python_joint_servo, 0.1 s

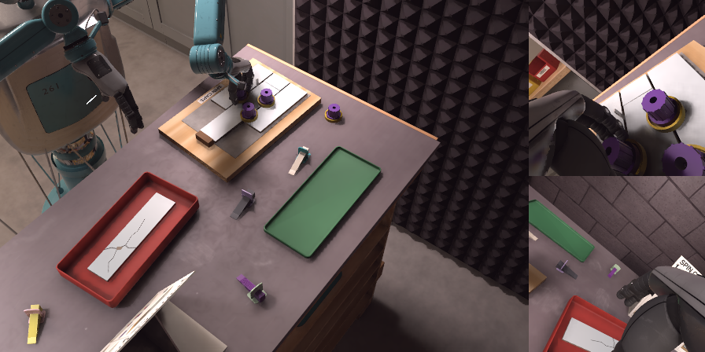R joints 129 18 -80 96 -99 98 -103, 509 -27 250, 0 0 -100, 100 0 0, 96, tips 15 -12 123, 21 106 124, 4 106 125. L joints 138 31 -139 100 106 -97 160, 487 320 49, -1 2 -100, 34 -94 -2, 39, tips 15 -14 124, 24 -67 125, 6 -68 125. Torso joints 225. Base. Camera 1367 -391 1130, -46 41 -79, 69 72 -3
right.servo_j([2.246, 0.307, -1.388, 1.673, -1.723, 1.715, -1.801])
right.gripper.move(0.096)
right.move_thumb(0.015, -0.012, 0.123)
right.move_index(0.021, 0.106, 0.124)
right.move_middle(0.004, 0.106, 0.125)
left.servo_j([2.414, 0.536, -2.430, 1.737, 1.852, -1.684, 2.791])
left.gripper.move(0.039)
left.move_thumb(0.015, -0.014, 0.124)
left.move_index(0.024, -0.067, 0.125)
left.move_middle(0.006, -0.068, 0.125)
torso.move(0.225)
base.move(0.000, 0.000, 0.000)

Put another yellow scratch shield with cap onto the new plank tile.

left.servo_j([2.380, 0.560, -2.390, 1.740, 1.821, -1.709, 2.807])
left.gripper.move(0.024)
left.move_thumb(0.016, -0.029, 0.122)
left.move_index(0.023, -0.059, 0.123)
left.move_middle(0.006, -0.063, 0.123)
